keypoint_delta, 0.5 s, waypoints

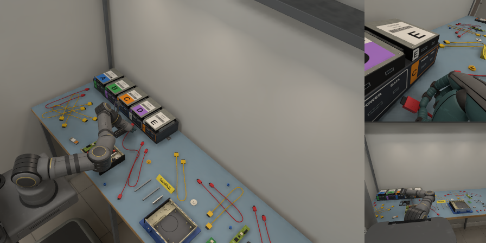R -157 1171 1057, 19 84 51, 81 16 -57, 0, tips 13 30 90, 17 40 92, 5 37 55. Base. Camera 1203, 7 72 70, 99 -10 0

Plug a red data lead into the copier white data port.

R512500484497499501504500496t502503499i501495497m500500500 B503517500
